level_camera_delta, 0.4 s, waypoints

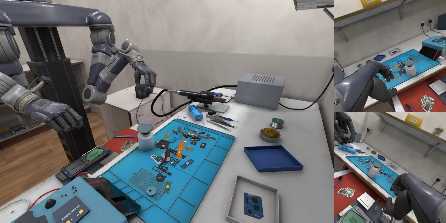R -304 277 433, 37 93 7, 88 -33 -33, 10, tips 17 29 106, 18 63 107, 6 43 74, -10 40 66, -21 39 59. L -110 231 645, -6 92 -39, -77 21 60, 24, tips 15 -27 124, 24 -66 125, 6 -66 125, -10 -40 66, -22 -39 60. Base. Camera 1149, -2 45 89, 100 4 0

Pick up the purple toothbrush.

R521519547482447507502t500499501i499503501m500500501r500500500l500500500 L505484498488552483501t500500500i500501500m500500500r500500500l500501500 B500500500
